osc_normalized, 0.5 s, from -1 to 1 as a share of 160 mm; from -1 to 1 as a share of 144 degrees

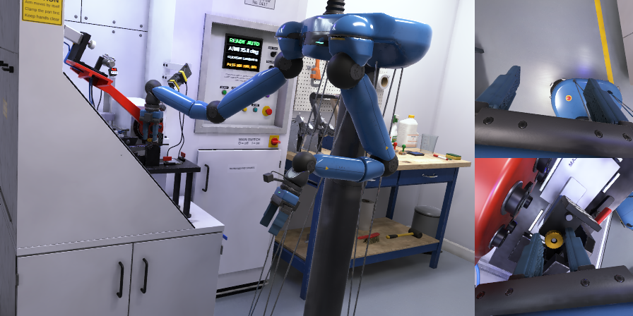R 549 -581 1068, 0 1 -100, -86 50 1, 34. L 273 241 965, 42 6 -90, -12 -99 -12, 94. Base. Camera 823 1468 1457, -32 -92 -21, -95 30 11

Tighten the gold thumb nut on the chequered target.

[0.000, -0.001, 0.002, 0.000, -0.002, 0.314, 1.00, 0.000, 0.000, 0.000, 0.000, 0.000, 0.000, -1.00, 0.000, 0.000, 0.000]
